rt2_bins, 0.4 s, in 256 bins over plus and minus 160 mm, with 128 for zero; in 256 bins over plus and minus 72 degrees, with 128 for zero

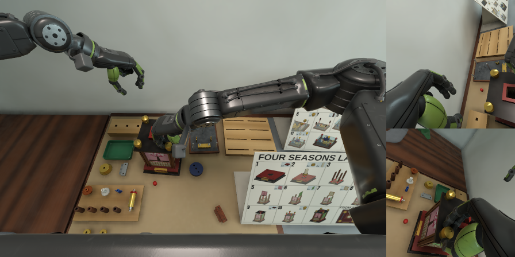R 356 81 214, -1 1 -100, 36 93 0, 17, tips 15 28 124, 24 61 126, 6 60 125, -10 40 64, -21 39 57. L 500 197 323, 1 -2 -100, -64 77 -2, 37, tips 15 -21 124, 24 -73 126, 6 -72 125, -10 -41 66, -21 -39 60. Base. Head 0 55. Camera 96 2 678, 57 0 -82, 0 -100 0

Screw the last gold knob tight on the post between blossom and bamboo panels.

0 128 128 128 129 127 107 252 129 130 127 128 126 127 128 126 128 128 128 124 128 128 126 128 128 128 128 128 128 158 128 128 128 128 128 128 128 128 128 128 128 128 128 128 128 128 128 128 128 128
